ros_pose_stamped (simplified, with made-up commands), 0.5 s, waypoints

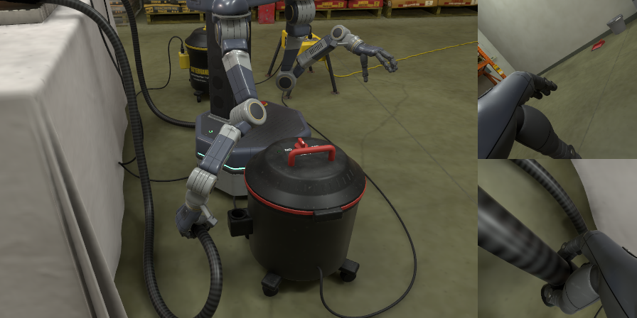R 258 -588 172, -6 57 -82, -51 -72 -46, 24, tips 14 24 123, 23 59 124, 8 67 126, -10 44 56, -22 41 51. L 437 232 499, 54 -13 -83, -82 14 -56, 96, tips 15 12 123, 21 -106 124, 4 -106 125, -13 -107 122, -28 -104 102. Camera 964 -1218 1015, -55 65 -52, 77 64 -1
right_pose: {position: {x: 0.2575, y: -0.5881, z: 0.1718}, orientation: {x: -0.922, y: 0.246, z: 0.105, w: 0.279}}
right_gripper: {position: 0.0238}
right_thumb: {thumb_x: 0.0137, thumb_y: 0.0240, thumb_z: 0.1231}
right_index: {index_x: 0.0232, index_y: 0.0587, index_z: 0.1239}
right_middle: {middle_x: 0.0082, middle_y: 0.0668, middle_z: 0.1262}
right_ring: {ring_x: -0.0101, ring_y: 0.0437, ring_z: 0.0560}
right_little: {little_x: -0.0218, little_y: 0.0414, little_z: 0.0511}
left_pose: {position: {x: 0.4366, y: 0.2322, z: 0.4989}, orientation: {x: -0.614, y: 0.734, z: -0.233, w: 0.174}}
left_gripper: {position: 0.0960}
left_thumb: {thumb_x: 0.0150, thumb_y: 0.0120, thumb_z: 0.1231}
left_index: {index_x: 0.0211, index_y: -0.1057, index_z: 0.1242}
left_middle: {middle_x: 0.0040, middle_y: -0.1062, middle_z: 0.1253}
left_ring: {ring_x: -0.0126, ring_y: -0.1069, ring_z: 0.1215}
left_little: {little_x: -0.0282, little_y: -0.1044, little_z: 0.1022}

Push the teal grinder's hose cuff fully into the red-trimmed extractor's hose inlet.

right_pose: {position: {x: 0.2373, y: -0.5399, z: 0.1068}, orientation: {x: -0.919, y: 0.108, z: 0.152, w: 0.347}}
right_gripper: {position: 0.0067}
right_thumb: {thumb_x: 0.0205, thumb_y: 0.0563, thumb_z: 0.1120}
right_index: {index_x: 0.0216, index_y: 0.0502, index_z: 0.1213}
right_middle: {middle_x: 0.0049, middle_y: 0.0429, middle_z: 0.1123}
right_ring: {ring_x: -0.0104, ring_y: 0.0432, ring_z: 0.0557}
right_little: {little_x: -0.0214, little_y: 0.0415, little_z: 0.0512}
left_pose: {position: {x: 0.4360, y: 0.2326, z: 0.4987}, orientation: {x: -0.615, y: 0.733, z: -0.233, w: 0.174}}
